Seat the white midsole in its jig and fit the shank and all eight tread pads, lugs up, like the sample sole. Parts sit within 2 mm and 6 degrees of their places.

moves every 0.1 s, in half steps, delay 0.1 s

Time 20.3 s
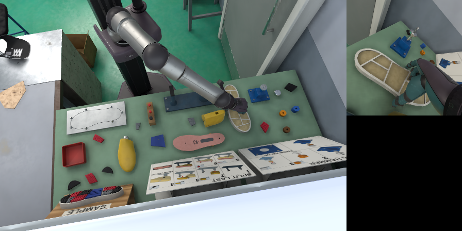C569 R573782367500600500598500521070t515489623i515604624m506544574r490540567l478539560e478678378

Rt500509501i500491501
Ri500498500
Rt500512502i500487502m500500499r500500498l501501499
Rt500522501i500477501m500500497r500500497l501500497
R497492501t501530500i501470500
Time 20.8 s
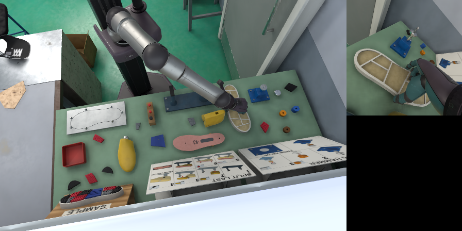C569 R573782367500600500598500521056t515498624i515594625m506544572r490540564l479539558e478678378

R497474501m500500497r500500497l501500497
R497448501m500500497r500500497l501501497
R497414501i502471499m500500497
R492386499502502501500m500500497r500500497l500500498
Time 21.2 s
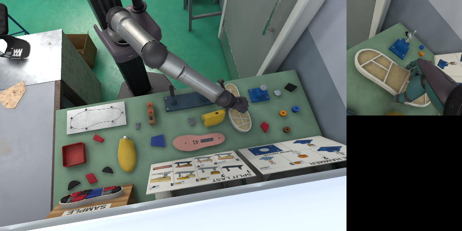C569 R573775367500600500598500521056t515499624i515594625m506544569r490540561l479540555e477672379

R472368496508506501500m500500497r500501497l500500498
R445364494518512503500
R414376491531520503500m500500497r500501497l500501498
R389396489541526505500
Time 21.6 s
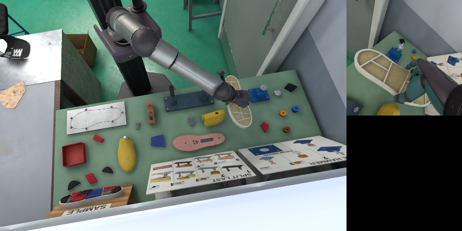C569 R566753366499600508599499515056t515498624i515594625m506544566r490541559l479540553e467657381

R364426486550530504500m500500497r500501498l500501498
R346452483554534503500
R335470483556536499500
R333476485553538496500m500501499r500501499l500501499
